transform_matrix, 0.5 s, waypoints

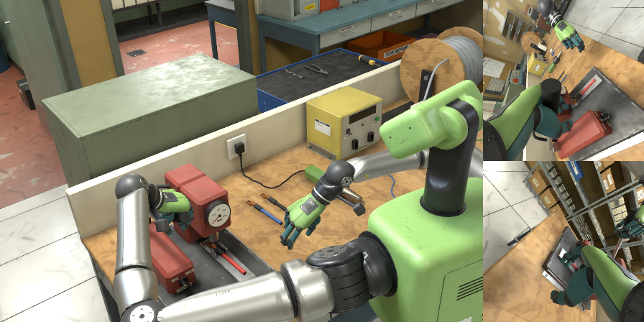R 441 105 150, 33 9 -94, -25 97 0, 60, tips 15 9 124, 24 84 125, 6 84 125, -10 40 66, -22 39 60. L 492 427 271, 31 7 -95, -22 97 0, 22, tips 15 -28 124, 21 -65 125, 4 -66 125, -12 -66 122, -28 -68 109. Camera -529 590 1055, 81 -28 -51, -37 -92 -8
right matrix: -0.911 -0.251 0.327 0.441 -0.236 0.968 0.086 0.105 -0.339 0.001 -0.941 0.150; gripper: 0.060; thumb: 0.015 0.009 0.124; index: 0.024 0.084 0.125; middle: 0.006 0.084 0.125; ring: -0.010 0.040 0.066; little: -0.022 0.039 0.060
left matrix: -0.923 -0.223 0.313 0.492 -0.210 0.975 0.073 0.427 -0.322 0.002 -0.947 0.271; gripper: 0.022; thumb: 0.015 -0.028 0.124; index: 0.021 -0.065 0.125; middle: 0.004 -0.066 0.125; ring: -0.012 -0.066 0.122; little: -0.028 -0.068 0.109

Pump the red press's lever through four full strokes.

right matrix: -0.911 -0.251 0.327 0.441 -0.236 0.968 0.086 0.105 -0.338 0.002 -0.941 0.150; gripper: 0.059; middle: 0.006 0.084 0.126; little: -0.021 0.039 0.060
left matrix: -0.907 -0.221 0.358 0.477 -0.206 0.975 0.081 0.424 -0.367 -0.001 -0.930 0.234; middle: 0.004 -0.065 0.124; little: -0.028 -0.067 0.109
